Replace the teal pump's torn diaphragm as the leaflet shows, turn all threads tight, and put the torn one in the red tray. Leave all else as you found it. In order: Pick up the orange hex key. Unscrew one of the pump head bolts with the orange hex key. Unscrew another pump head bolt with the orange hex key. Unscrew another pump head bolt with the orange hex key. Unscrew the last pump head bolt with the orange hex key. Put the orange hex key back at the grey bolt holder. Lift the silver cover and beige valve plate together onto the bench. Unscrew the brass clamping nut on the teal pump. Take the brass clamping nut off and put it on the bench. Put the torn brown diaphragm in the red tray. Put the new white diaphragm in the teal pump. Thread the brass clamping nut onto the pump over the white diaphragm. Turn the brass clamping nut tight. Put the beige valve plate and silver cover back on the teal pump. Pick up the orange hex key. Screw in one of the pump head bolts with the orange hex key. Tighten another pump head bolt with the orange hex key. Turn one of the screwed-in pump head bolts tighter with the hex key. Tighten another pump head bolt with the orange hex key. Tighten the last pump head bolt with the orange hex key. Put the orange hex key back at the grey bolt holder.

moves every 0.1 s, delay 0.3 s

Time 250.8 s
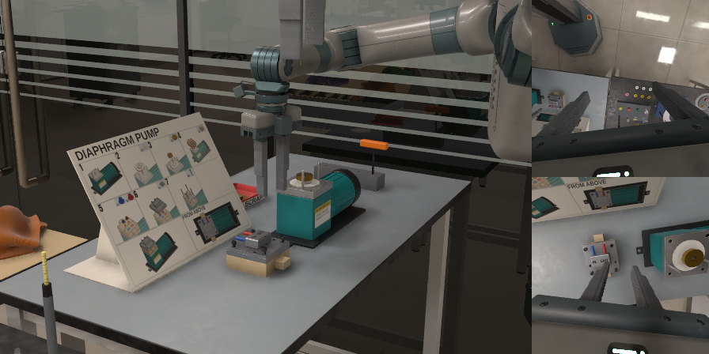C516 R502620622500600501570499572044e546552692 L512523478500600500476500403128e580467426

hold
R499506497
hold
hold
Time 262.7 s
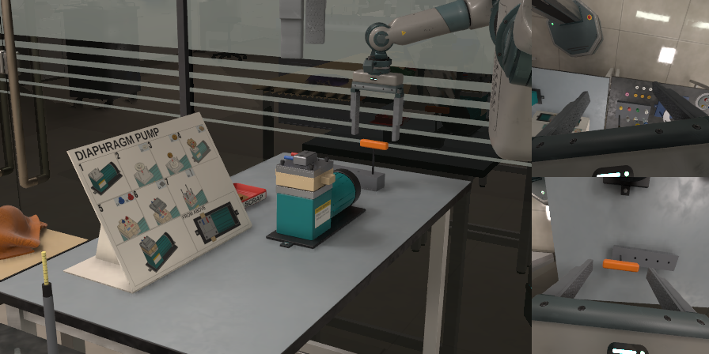C516 R574619744500600500417500556110e654527733 L513523478500600500476500403128e579467426

R501504499
hold
hold
hold
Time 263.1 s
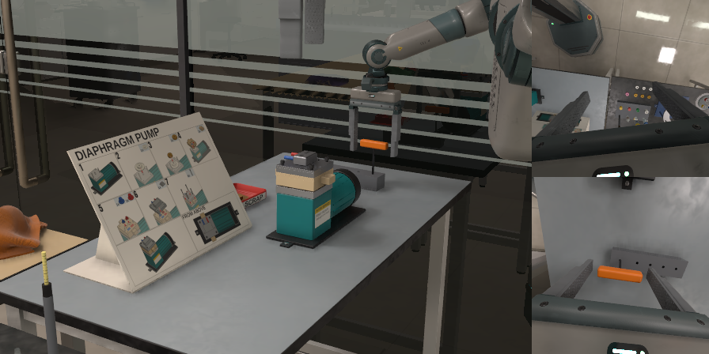C516 R574628744501600500417500555110e651529734 L513523478500600500476500403128e579467426

R501499499500500500460
R501499499500500500460
R501499499500500500460
R501499499500500500490
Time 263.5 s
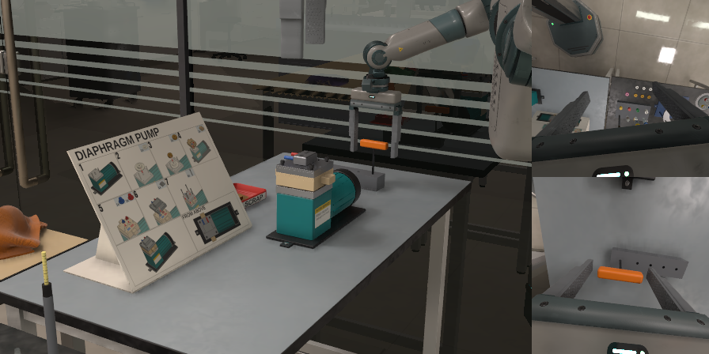C516 R574629744501600500417500555105e651529734 L513523478500600500476500403128e579467426

R501494499500500500490
R501485499500500501490
R501475500
R501469500
R499465491500496501500
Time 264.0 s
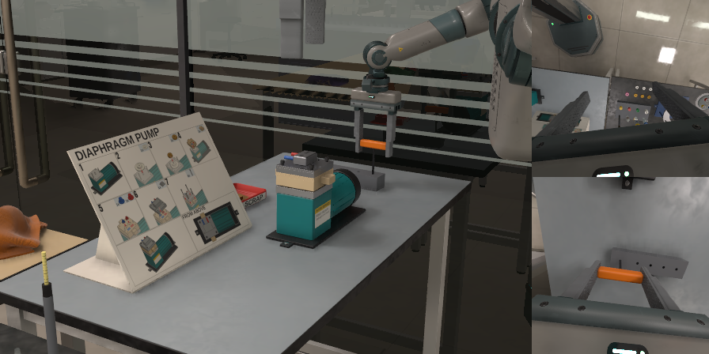C516 R574628744501600500417500555079e652528734 L513523478500600500476500403128e579467426

R494462475500488500500
R488463457499481500500
R483466444500476500500
R481471436500474500500
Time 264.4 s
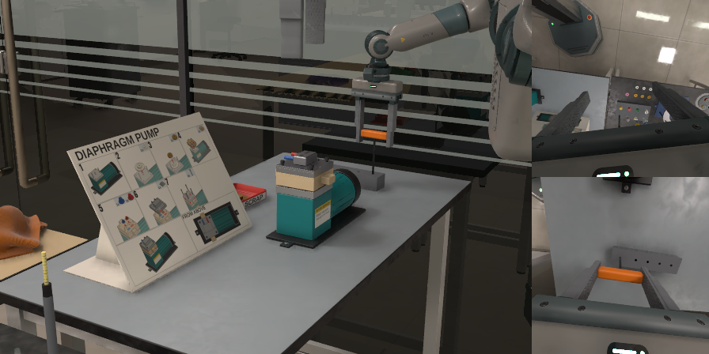C516 R574619743499600501416499554079e655526733 L513523478500600500476500403128e579467426

R480474433500474499500
R480475432499474499500
R480475432499474499500e462507506
R480475432499474500500
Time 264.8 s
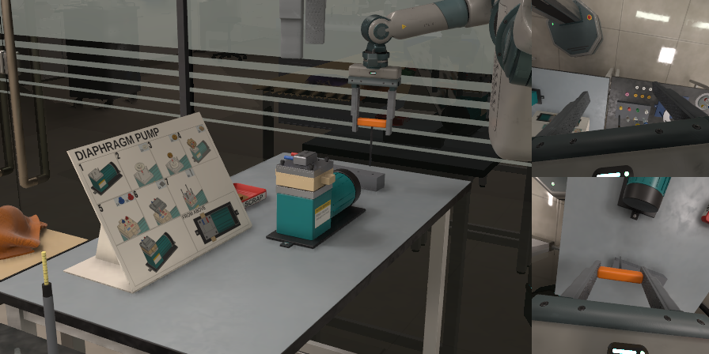C516 R568608726499600501405499531079e651527734 L513523478500600500476500403128e579467426

R480475431499473500500e450505506
R480475431500473500500e444503505
R480475431500473500500e436503501
R480474432500474500500e429501497
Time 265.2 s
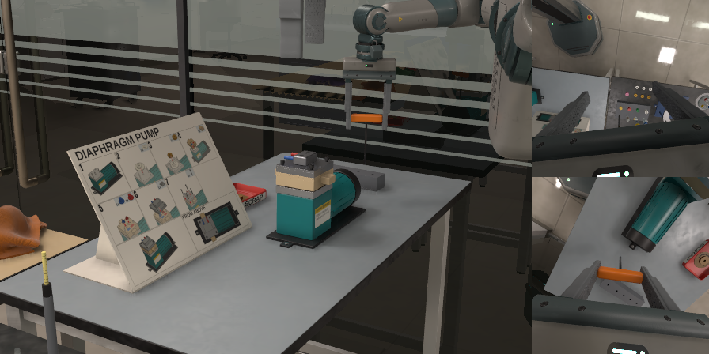C516 R562601704500600501400500502079e639529736 L513523478500600500476500403128e579466426

R481475432499474499500e426500494
R480475432499474500500e421498488
R481475432500474500500e419495484
R480475432500474500500e416492478
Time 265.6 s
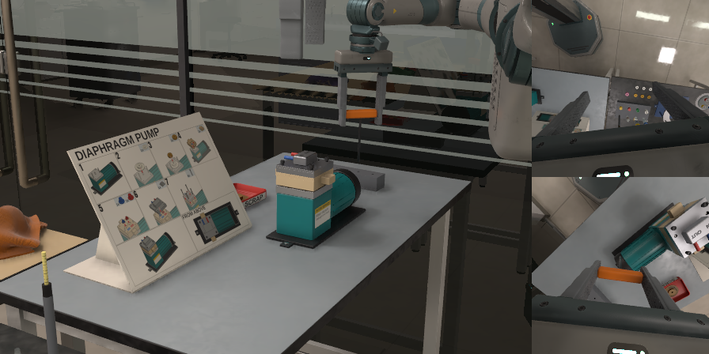C516 R555593682499600501404500473079e618530736 L513523478500600500476500403128e579467426

R480475432500474500500
R484480443499468500500
R490486463499458500500
R497493483499448500500
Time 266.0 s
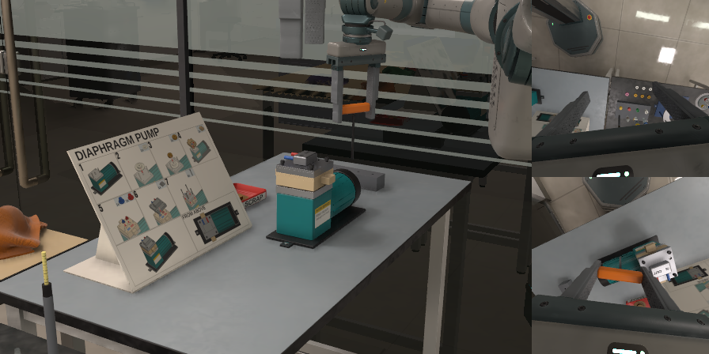C516 R549585661499600501415500447079e591528729 L513523478500600500476500403128e579467426

R501497496500443500500e493501497
R502499500500441500500
R501499501500440500500
R501499501500440500500
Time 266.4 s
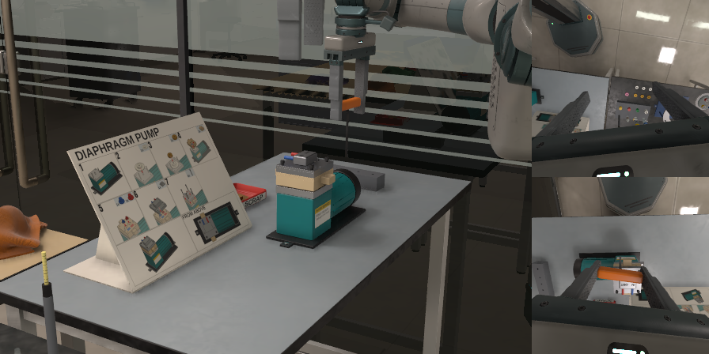C516 R545581648500600500448500414079e581528725 L512523477500600500476500403128e579467426

R501500501501440500500
R501500500501440500500e499503499
R501500500501440500500 Le498499501
R501499500500449500500
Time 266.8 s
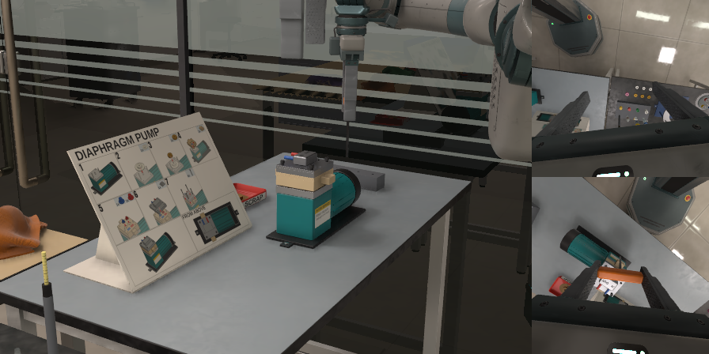C516 R545581649500600500512500401079e580529724 L513523478500600500476500403128e579467426

R501500501500467500500
R501498501
hold
hold
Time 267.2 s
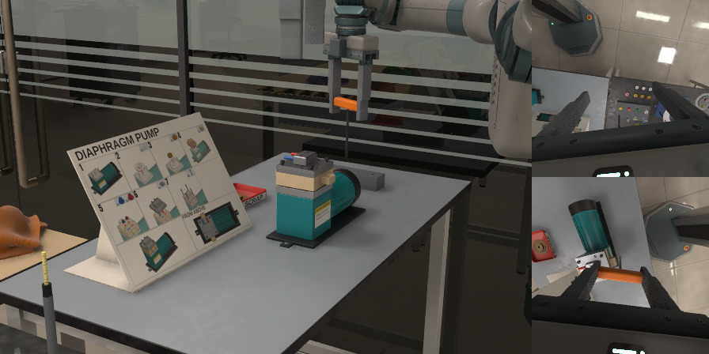C516 R545581649500600500567500426079e580530724 L513523478500600500476500403128e579467426

hold
R482496494e485495492
R463495489
R447500484
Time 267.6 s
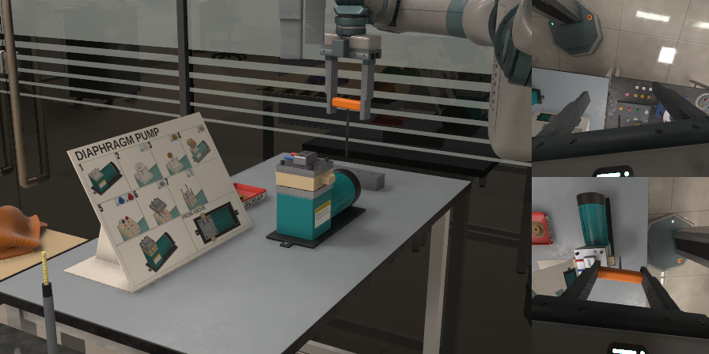C516 R545581649500600500573500432079e580530724 L513523478500600500476500403128e579467426

R445508484
R459509488
hold
R493502498500499502500
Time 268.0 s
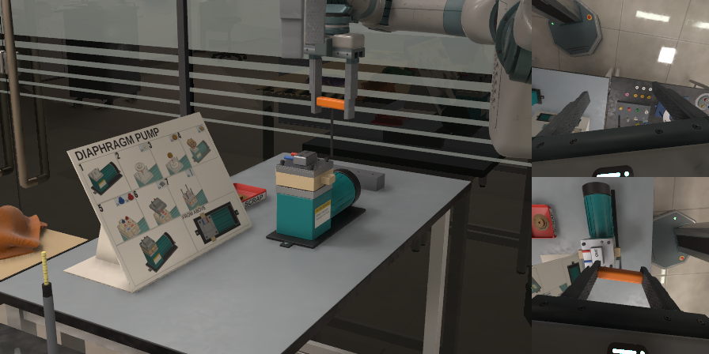C516 R532581645501600500573499432079e570530718 L512523478500600500476500403128e579466426

hold
hold
hold
R500501501
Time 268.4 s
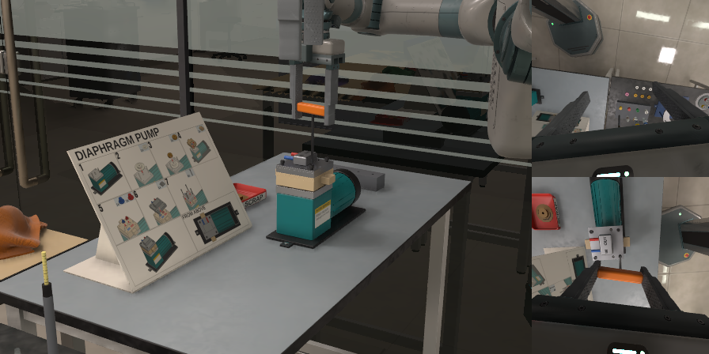C516 R526583643500600500574500432079e566531716 L513523478500600500476500403128e579467426

R501502501
R501505501
R502506501
R502506501
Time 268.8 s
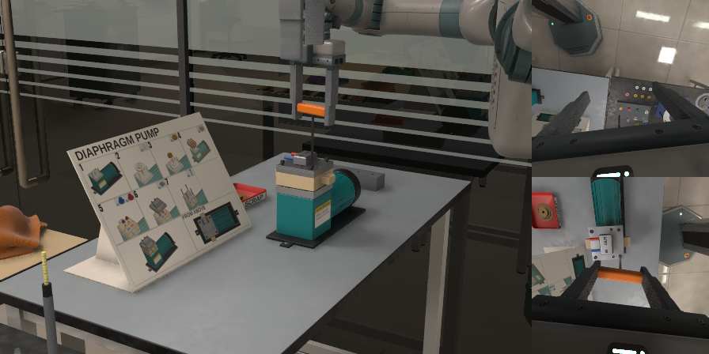C516 R525583643500600500574500433079e566532716 L512523478500600500476500403128e579466426

hold
hold
hold
R501500501500523500500
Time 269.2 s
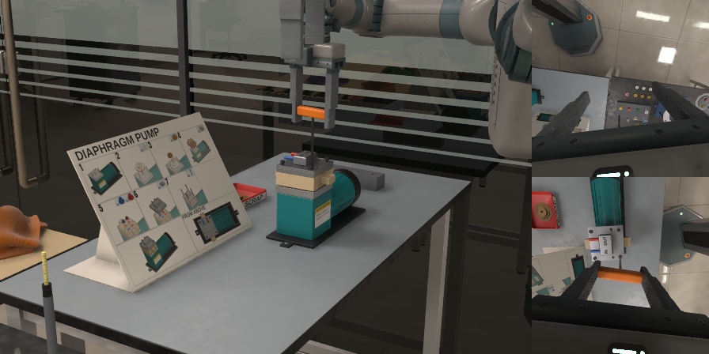C516 R526585643499600500574501432079e567533716 L513523478500600500476500403128e579466426

R501500501500546500500
R501500501500566500500e499496500
R501500501500573500500
R502500501500575500500
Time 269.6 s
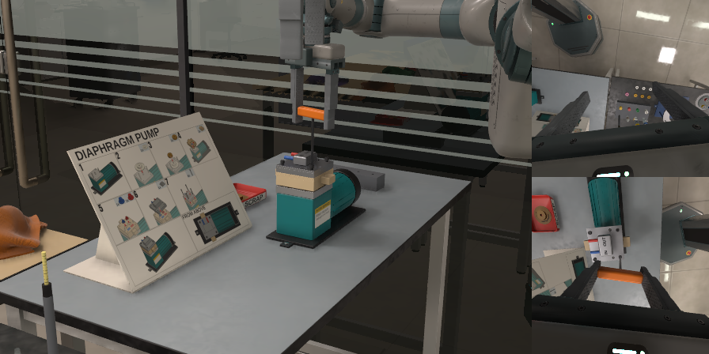C516 R526585643500600500560500420079e567533716 L513523478500600500476500403128e579466426

R502500501500575500500
R502500501500575500500
R502500501500575500500
R502500501500575500500e499498500
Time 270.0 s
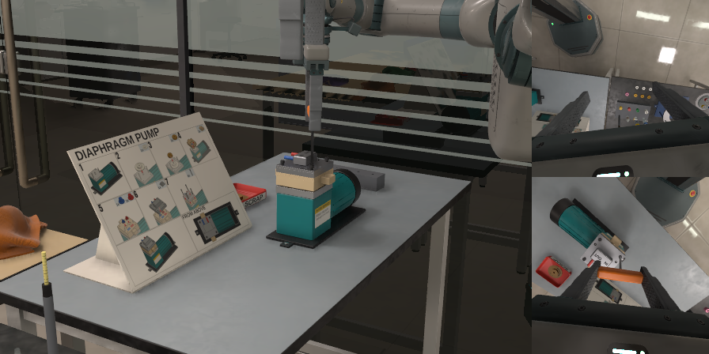C516 R526585643499600500483500401079e567532716 L512523478500600500476500403128e579467426

R502500500500572500500 Le498498501
R502500501500552500500
R502500501500530500500
hold
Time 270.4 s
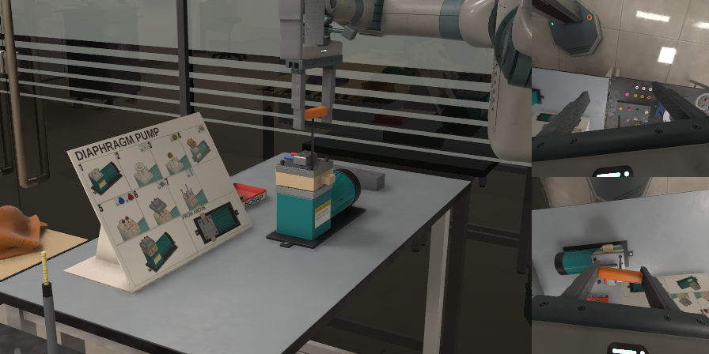C516 R526585643499600500417500445079e567531716 L513523478500600500476500403128e580468427

hold
hold
hold
R501500501500522499500
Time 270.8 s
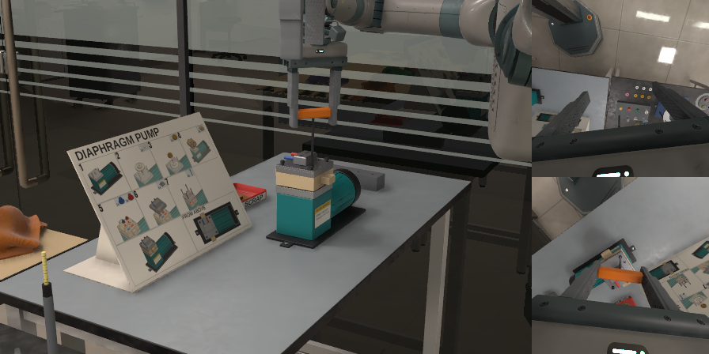C516 R526585643499600500405499468079e567530717 L513523478500600500476500403128e579467426

R501500501500545499500
R502500501500563500500
R502500500500570500500
R502500500500572500500
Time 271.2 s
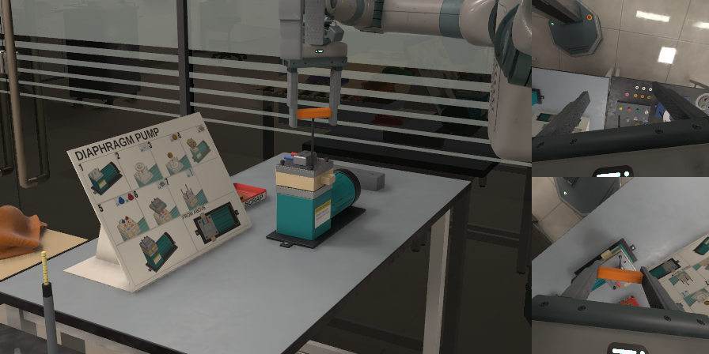C516 R526585643499600500401499486079e567530716 L513523478500600500476500403128e580467426

R502500501499573500500
R502500501499573500500
R502500501499573500500
R501500500500573500500e499497499
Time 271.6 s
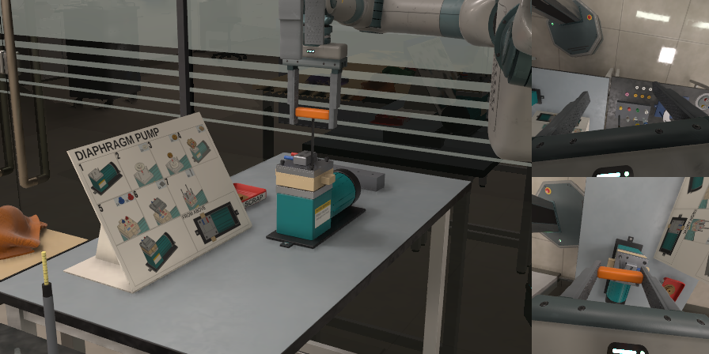C516 R526585643499600501420499560079e567530716 L513523478500600500476500403128e580467426

R501500500500573500500 Le498499501
R501500500500573500500e499495500
R501500500500573500500
R501500501499573500500
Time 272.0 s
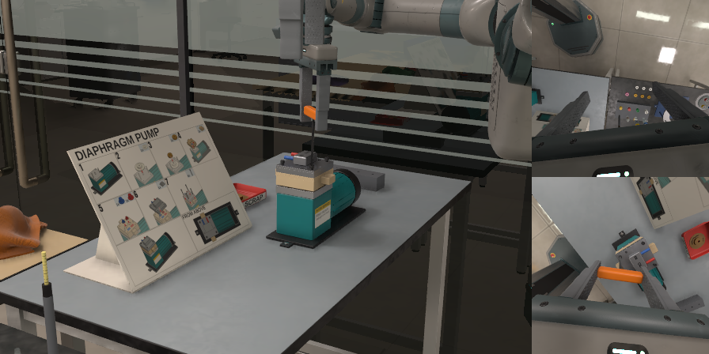C516 R526585643499600500487500599079e567530716 L513523478500600500476500403128e579466426

R501500501499573500500
R501500501499573500500
R501500500500573500500e499497500
R501500500500573500500
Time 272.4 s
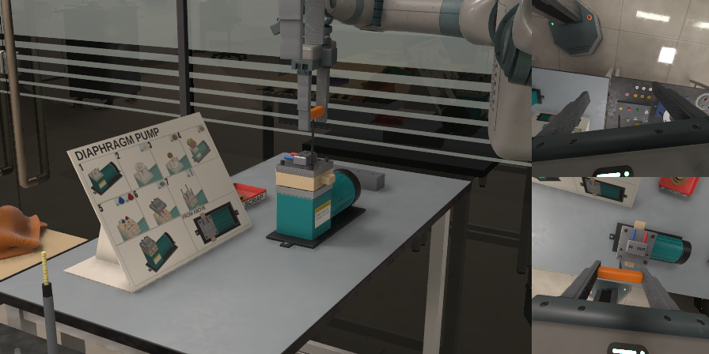C516 R526585643500600500563500578079e567529716 L512523478500600500476500403128e579467426

R501500500500569500500
R501497500500550500500
R501494501500525500500
R501493501500489500500
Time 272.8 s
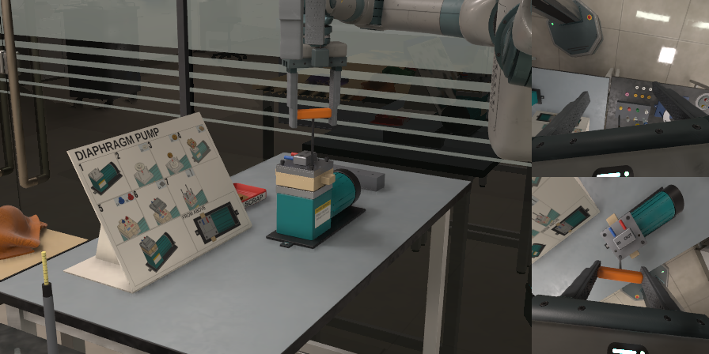C516 R526585643500600500600500509079e567528716 L513523478500600500476500403128e579467426

R501494501500459500500
R502497500500438500500e500500500
R501499500500429500500 Le498498501
R501499500500427501500
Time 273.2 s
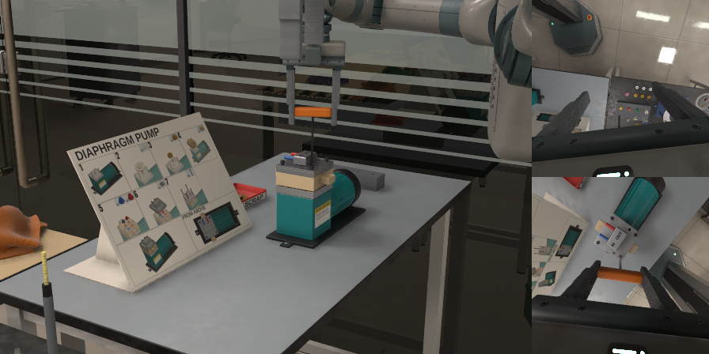C516 R526584643500600500600500503079e567528716 L512523478500600500476500403128e580467426

R501500500500426501500e500502500
R501499501500426501500
R502499501500426500500
R502499501500426500500
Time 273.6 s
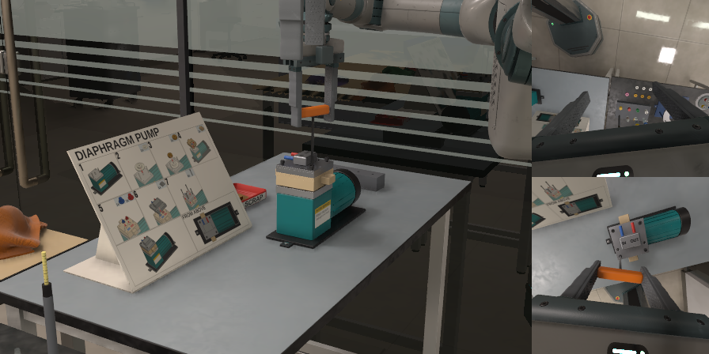C516 R526584643500600500568500573079e567529716 L512523478500600500476500403128e579467426

R502499501500425500500
R501499500500425500500
R501499500501425500500e498502499
R501500500501426500500
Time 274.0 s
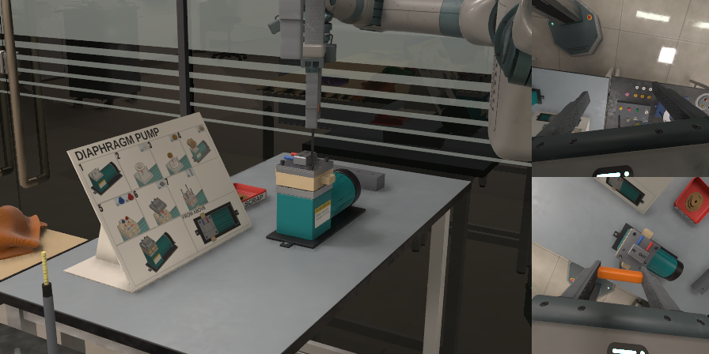C516 R526584643500600500493500600079e567529716 L513523478500600500476500403128e580467426

R501499501500426500500
R501499501500426500500
R501499501500425500500e500502500
R501499500500425500500
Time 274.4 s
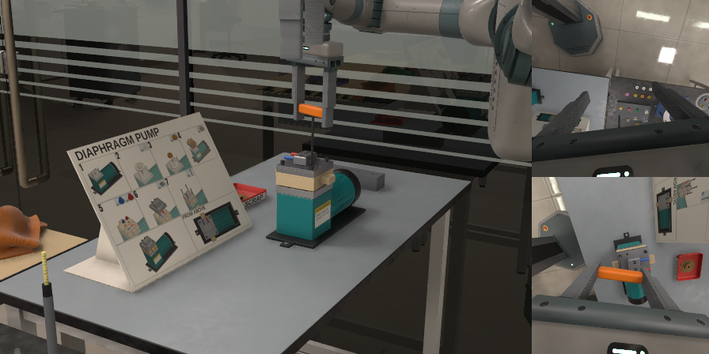C516 R526584643500600501422499563079e567530716 L512523478500600500476500403128e580467426

R501499500500425500500
R501499500500425500500
R501499501500426500500e499502499
R501499501501426500500
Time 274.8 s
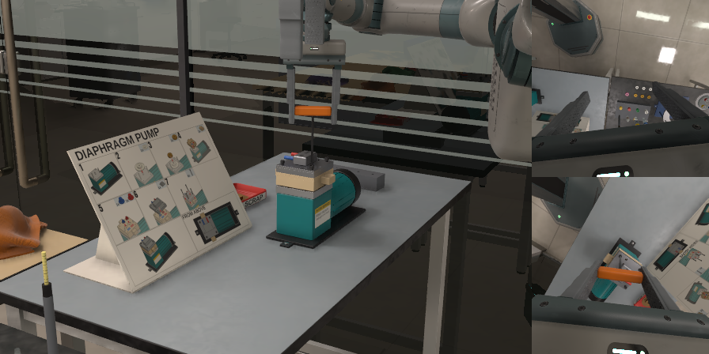C516 R525584643500600500401500486079e567531716 L513523478500600500476500403128e580467426

R502499501501426500500
R502499500500425500500
R502500500500425500500e500502500
R501500500500425500500
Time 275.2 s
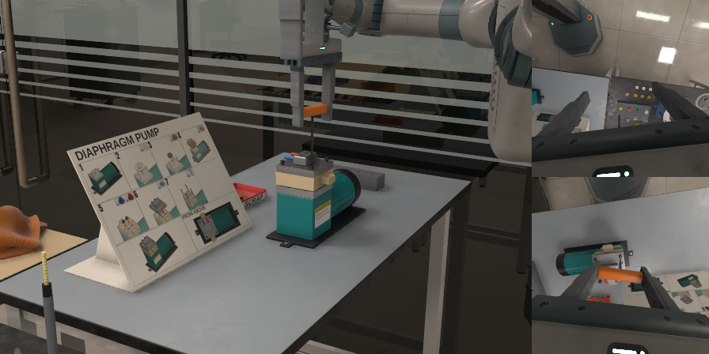C516 R525584643500600500443500418079e566532716 L513523478500600500476500403128e580467426

R501500500500429500500
R501501500500448500500
R501503500
R501504501500488501500
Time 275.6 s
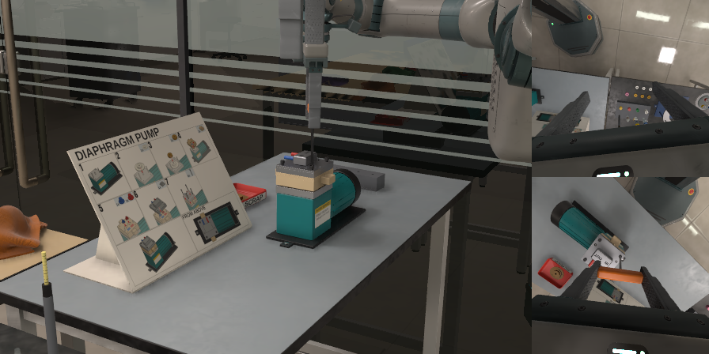C516 R526584643500600500521500402079e566533716 L513523478500600500476500403128e580467426

R501504501
hold
hold
hold
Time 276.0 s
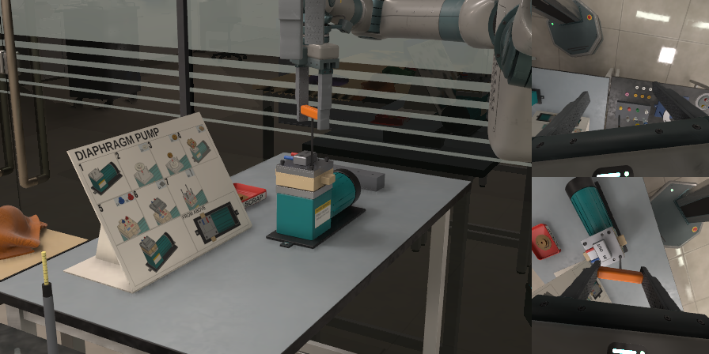C516 R525585643500600500546500411079e567534716 L512523478500600500476500403128e580467426

R501500500500523500500
R501500500500546500500
R501500501500565500500e500497500
R501500501500572500500
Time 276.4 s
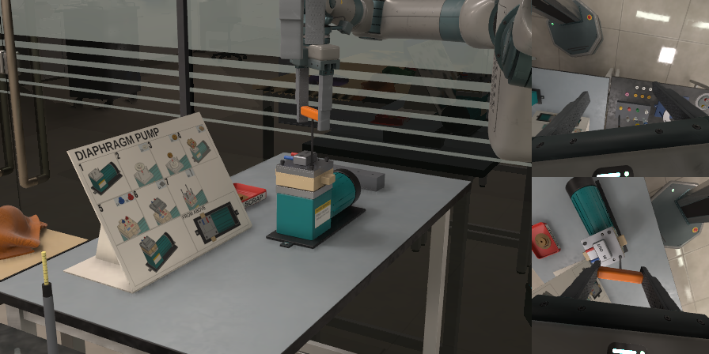C516 R525585643500600500542500409079e567534716 L513523478500600500476500403128e580467426

R501500501500574501500
R501500501500574501500
R502500501500574501500
R501500501499574500500e502498502
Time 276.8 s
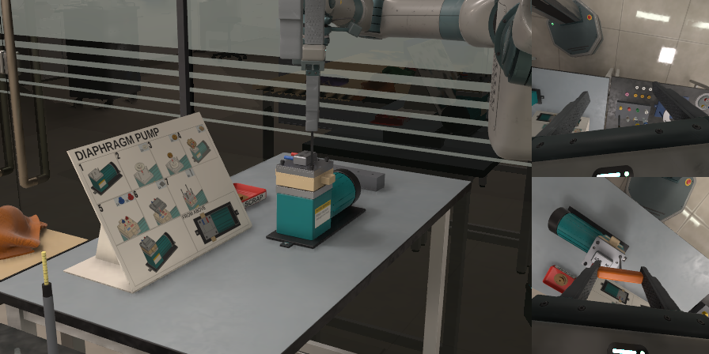C516 R525585643500600500470500405079e567533716 L513523478500600500476500403128e579467426

R501500501499575500500
R501500501500575500500
R502500501500575500500
R502500500500575501500
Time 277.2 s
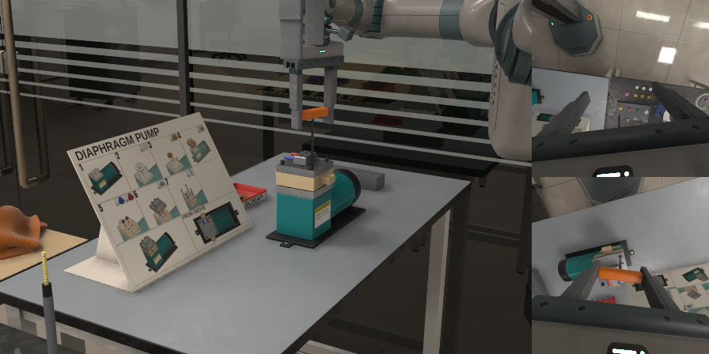C516 R525585643500600500410500457079e567533716 L513523478500600500476500403128e579467426

R502500500500575501500e500498500
R501500500500574500500
R501500501500574500500
R501500501499574500500
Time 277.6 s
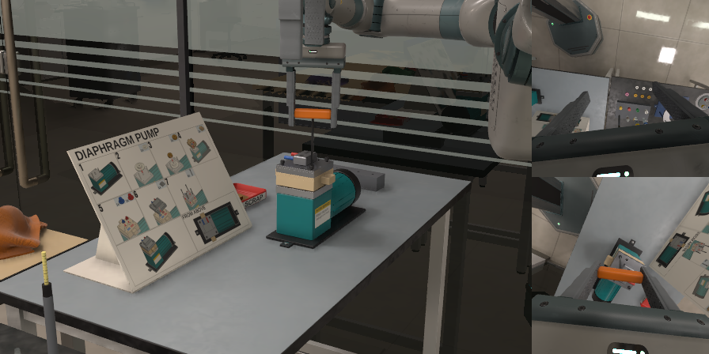C516 R526585643499600500407499537079e567533716 L513523478500600500476500403128e579467426

R501500500500575500500e500498501
R501500500500575501500
R501500500500575500500
R501500500500575501500
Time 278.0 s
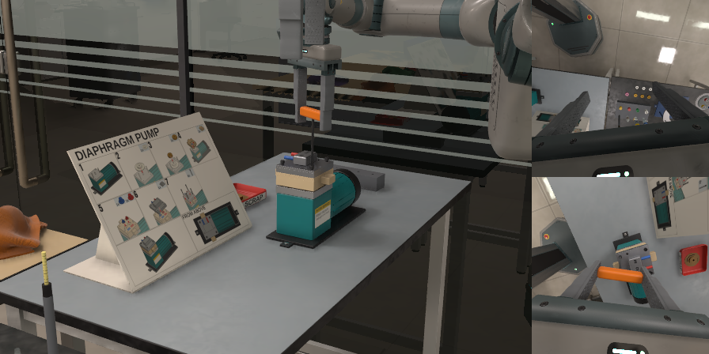C516 R526585643500600500463500593079e567532716 L512523478500600500476500403128e579467426

R501500500500575501500
R501500500500575501500e501497500
R501500501499574500500 Le498499501
R501500501499574500500e501496501
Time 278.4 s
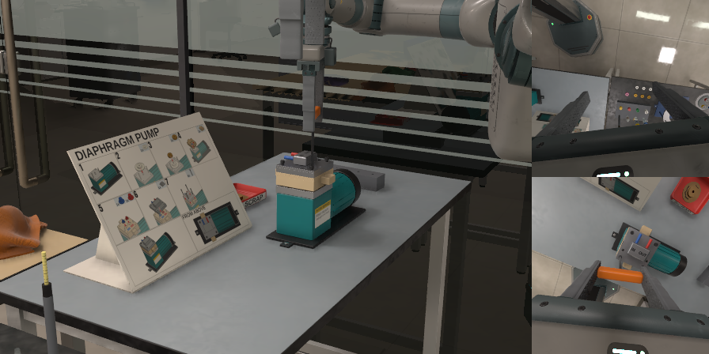C516 R526585643500600500544500590079e567531716 L513523478500600500476500403128e580467426

R501500501499574500500 Le498503502
R501500500500571500500
R501497500500552501500
R501494500500526501500
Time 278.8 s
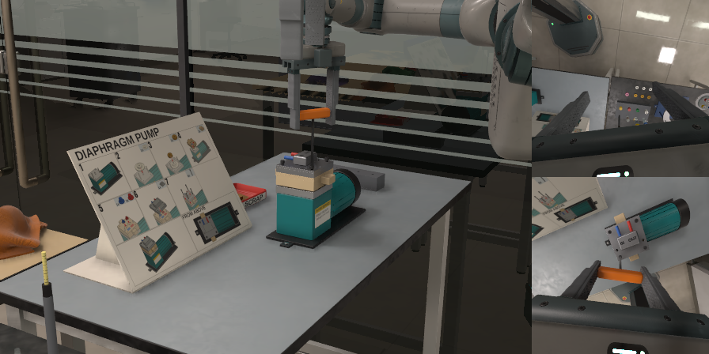C516 R526585643500600500596500529079e567530716 L513523478500600500476500403128e580467426

R501493500500489500500
R501494500500459500500
R501497500501438500500
R502499501501429500500
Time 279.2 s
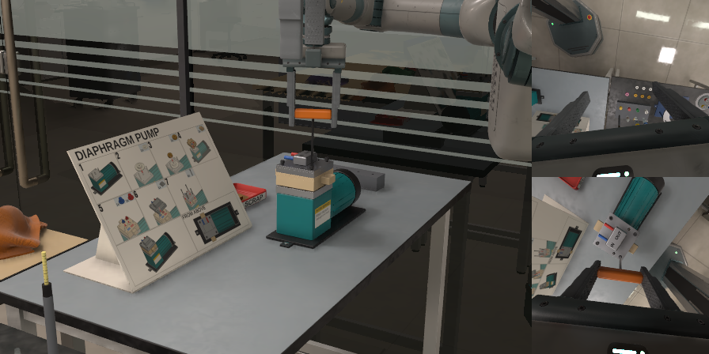C516 R526584643500600500600500490079e567529716 L512523478500600500476500403128e579467426

R502499501500427500500
R502499501500426500500
R501499501500426500500
R501499501500426500500e499502499
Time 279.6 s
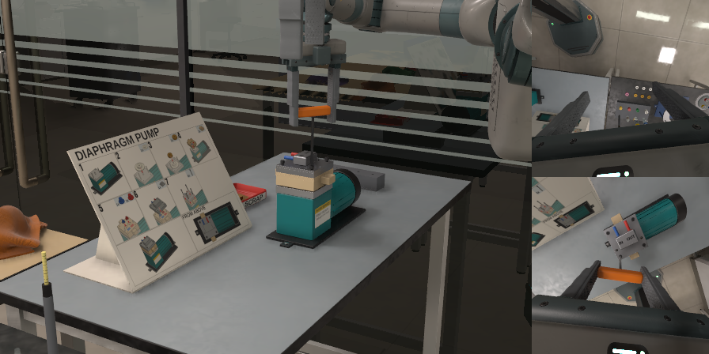C516 R526584643500600501582500558079e567530716 L513523478500600500476500403128e579467426

R501499500500426500500
R501499500500425500500
R501499500500425500500
R501499501500425500500e501502500
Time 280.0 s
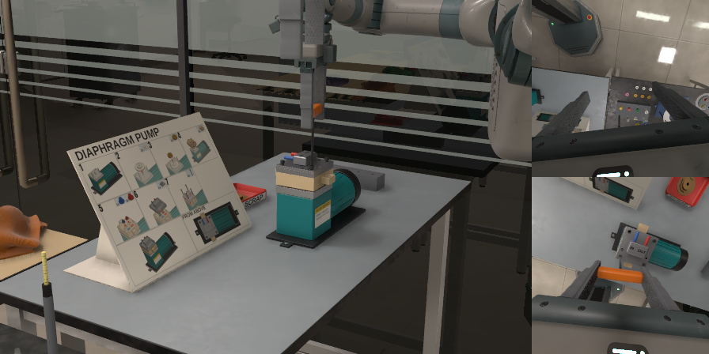C516 R526584643500600500514500599079e567531716 L513523478500600500476500403128e579467426

R501499501500426500500 Le498498501
R502499501500426500500e501499501
R502501501500425500500
R501499501500425500500
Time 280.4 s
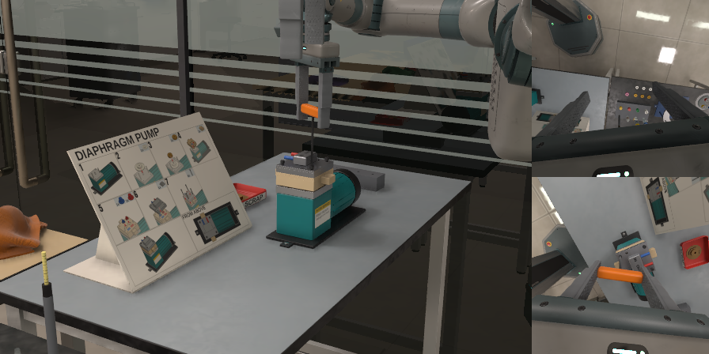C516 R525583643500600500437500577079e566532716 L512523478500600500476500403128e579466426

R501499501500425500500
R501499500500426500500
R501499500500426500500
R501499500500425500500e498501498
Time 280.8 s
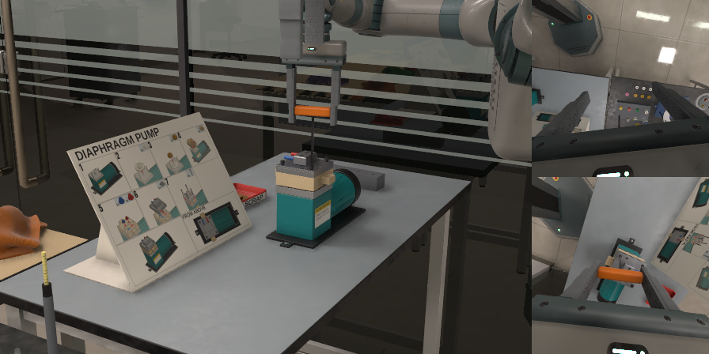C516 R525584643500600500400500506079e567532716 L513523478500600500476500403128e579467426

R501499500500425500500
R501499500500425500500
R501499500500426500500
R501499501501426501500e500493500
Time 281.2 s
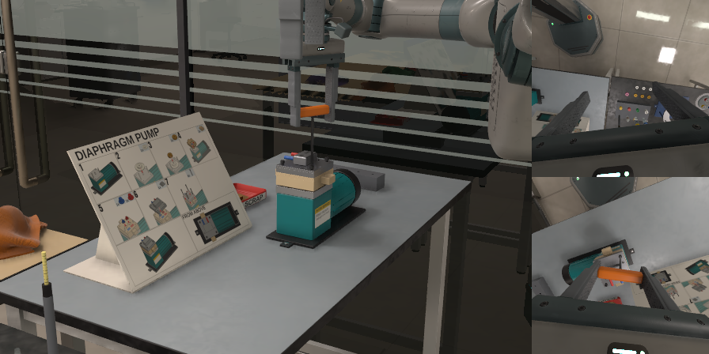C516 R525584643500600500428500431079e566533716 L513523478500600500476500403128e579467426

R501500501501425501500e502487503
R502500501501429501500
R502501500500448500500
R501502500
